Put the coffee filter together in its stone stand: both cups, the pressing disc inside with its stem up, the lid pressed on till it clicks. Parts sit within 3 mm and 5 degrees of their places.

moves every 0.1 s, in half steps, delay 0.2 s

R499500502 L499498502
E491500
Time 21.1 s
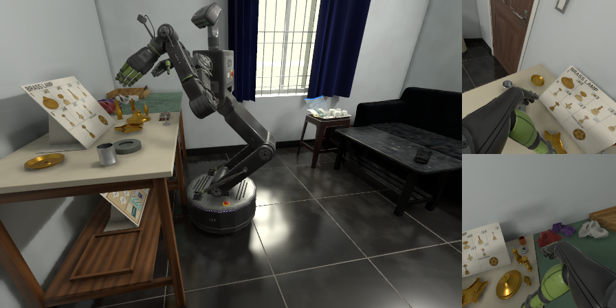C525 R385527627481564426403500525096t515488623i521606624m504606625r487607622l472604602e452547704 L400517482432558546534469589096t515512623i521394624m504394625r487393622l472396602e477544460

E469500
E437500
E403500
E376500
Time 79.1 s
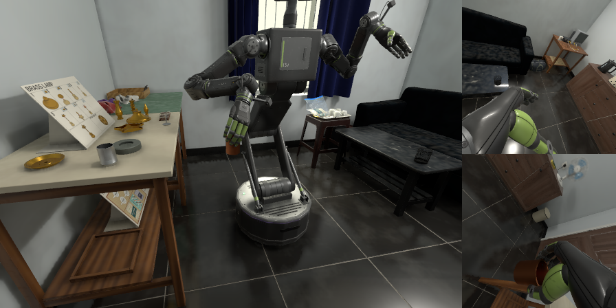C525 R511569434458590492519501402048t515516624i521579625m504579626r487573622l472575609e464536505 L703496536493558419406469486096t515512623i521394624m504394625r487393622l472396602e685523614

R587456470500464498500
R589460478500464498500
R584466486500466500500
R576472490498470500500
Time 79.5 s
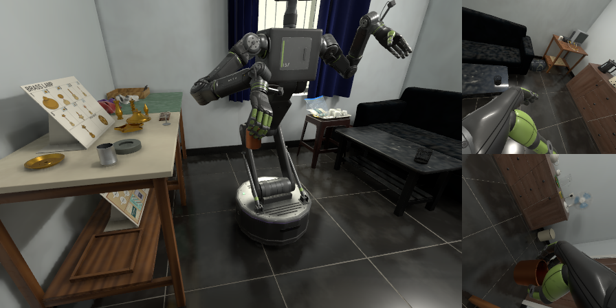C525 R530560427462591482544501410048t515516624i521579625m504579626r487573622l472575609e474539493 L703496536493558419406469486096t515512623i521394624m504394625r487393622l472396602e685523614

R556480495498478498500
R538486497500486498500
R526490499500490498500
R518492500500492498500
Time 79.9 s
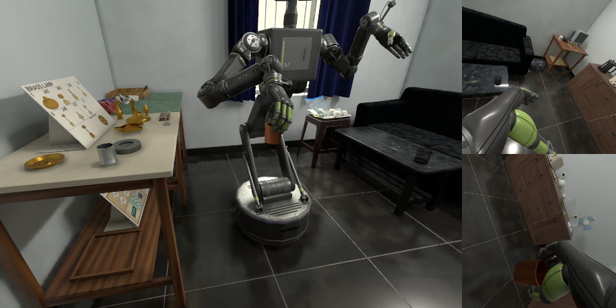C525 R543556426465591475559501419048t515516624i521579625m504579626r487573622l472575609e482540486 L703496536493558419406469486096t515512623i521394624m504394625r487393622l472396602e685523614

R510494500
R502498500500498500500
hold
hold
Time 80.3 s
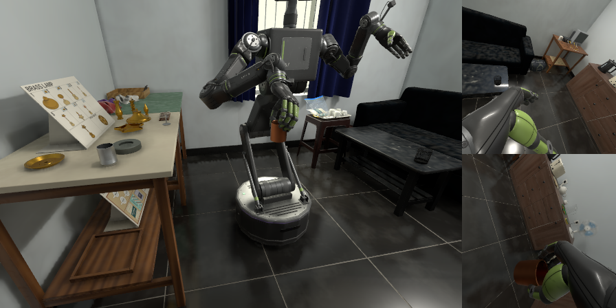C525 R546555426467591474562500422048t515516624i521579625m504579626r487573622l472575609e483540485 L703496536493558419406469486096t515512623i521394624m504394625r487393622l472396602e685523614

hold
hold
hold
R498498500
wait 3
B501498496
B502494488
B504489479
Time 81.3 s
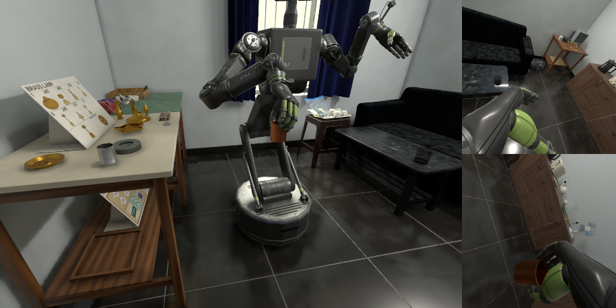C525 R545555426467591474562500422048t515516624i521579625m504579626r487573622l472575609e482540486 L703496535493558419406469487096t515512623i521394624m504394625r487393622l472396602e685523613

B506485471
B508481463
B509477455
B510473449
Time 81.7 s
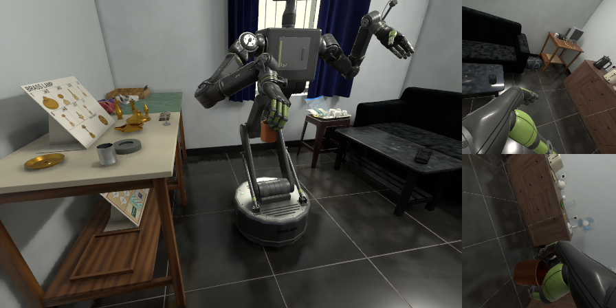C525 R532555425465591476557500418048t515516624i521579625m504579626r487573622l472575609e471540489 L697496524487558419405469493096t515512623i521394624m504394625r487393622l472396602e684523600

B511470442
B512467436
B512464431
B513462427
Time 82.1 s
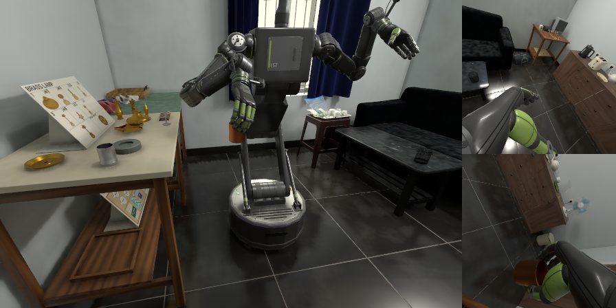C525 R500555425462591482543500410048t515516624i521579625m504579626r487573622l472575609e450540500 L679496496474558423405469508096t515512623i521394624m504394625r487393622l472396602e678523572

L496496501 B514460423
B514459420
B514457417
B514456417
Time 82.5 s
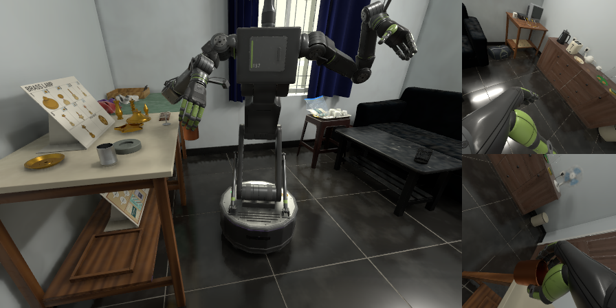C525 R458555435459591491521500402048t515516624i521579625m504579626r487573622l472575609e425540519 L648496464458558430409469529096t515512623i521394624m504394625r487393622l472396602e663522538

B515456416
B514457418
B514458419
B514459422
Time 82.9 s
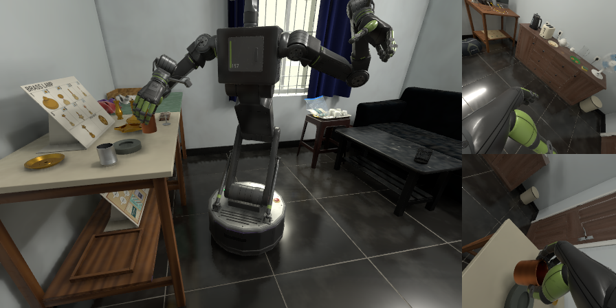C525 R414555456458591502496500400048t515516624i521579625m504579626r487573622l472575609e403540546 L605496438442558443420469551096t515512623i521394624m504394625r487393622l472396602e639522505

B514461425
B513464429
Ri499488499m501491498 B512466434
B511469440
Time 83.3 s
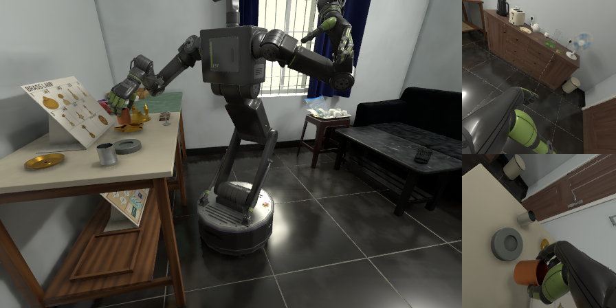C525 R379555486460591511474500404048t515516624i521579625m504579626r487573622l472575609e390540575 L561496423430558458433469568096t515512623i521394624m504394625r487393622l472396602e610523481

B510472446
B509476453
B507480461
B506484469
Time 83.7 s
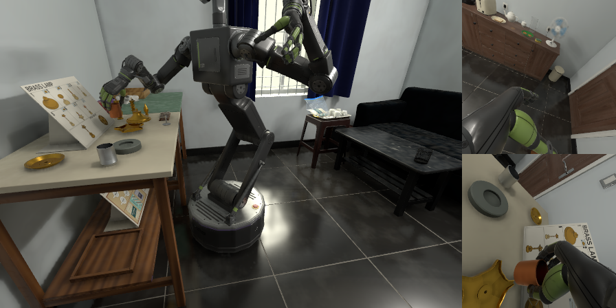C525 R358555513462591518457500410048t515516624i521580626m505579626r487573622l472575609e385540597 L526496419424558471446469578096t515512623i521394624m504394625r487393622l472396602e586523469

B505488477
B503492485
B501497493
hold
